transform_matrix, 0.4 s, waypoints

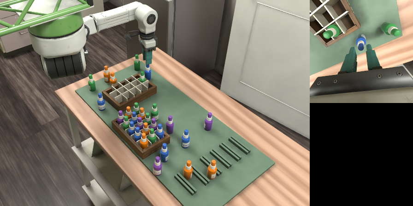R 819 260 124, 0 0 -100, 29 96 0, 27. Base. Camera 63 -747 992, 46 58 -67, 78 -62 0
matrix: -0.958 0.288 -0.002 0.819 0.288 0.958 0.001 0.260 0.002 0.000 -1.000 0.124; gripper: 0.027
base: 0.000 0.000 0.000

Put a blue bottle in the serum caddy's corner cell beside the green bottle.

matrix: -0.958 0.287 -0.001 0.818 0.287 0.958 0.001 0.258 0.002 0.000 -1.000 0.085
